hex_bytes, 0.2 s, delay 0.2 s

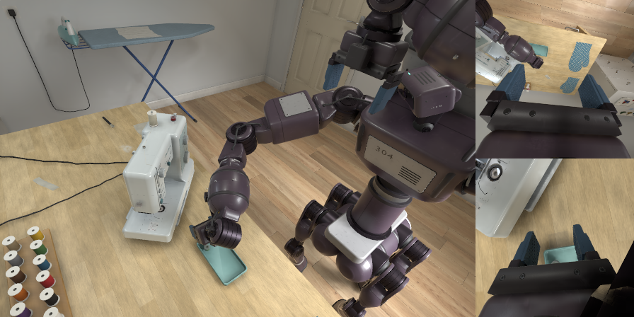R -51 726 492, -41 70 58, 82 1 57, 60. L 243 208 459, 0 100 0, 61 0 -79, 94. Camera 786, 6 65 76, 100 -9 0

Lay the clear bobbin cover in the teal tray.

7E48048658387FE7C65DF800800800800800800000
